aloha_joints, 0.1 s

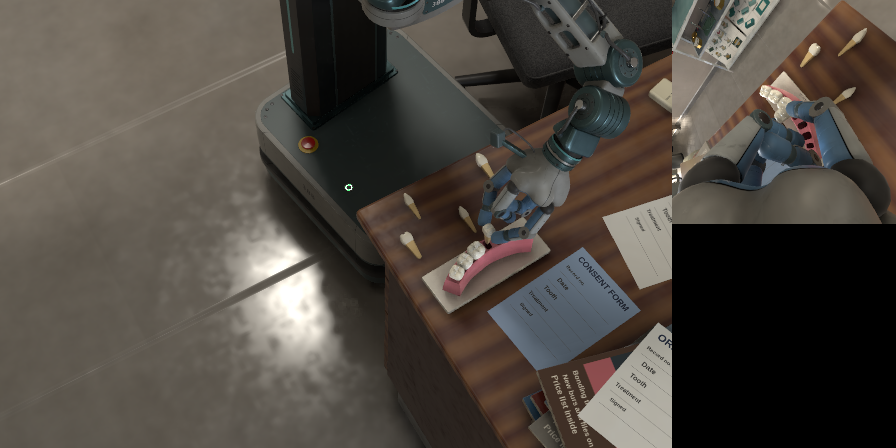R joints 47 -62 51 86 58 45 -108, 574 -241 114, -9 -65 -76, 11 75 -66, 0, tips 0 22 128, 17 0 159, 0 -18 96, -17 0 159. Torso joints 576. Base. Camera 1132 -944 1737, -39 27 -88, 62 78 -3
[0.824, -1.089, 0.897, 1.504, 1.004, 0.777, -1.881, 0.00, 0.000, 0.022, 0.128, 0.017, 0.000, 0.159, 0.000, -0.018, 0.096, -0.017, 0.000, 0.159, 0.576, 0.000, 0.000, 0.000]

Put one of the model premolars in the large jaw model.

[0.826, -1.095, 0.898, 1.508, 0.999, 0.772, -1.877, 0.00, 0.000, 0.029, 0.121, 0.003, 0.000, 0.153, 0.000, -0.023, 0.096, -0.003, 0.000, 0.152, 0.576, 0.000, 0.000, 0.000]
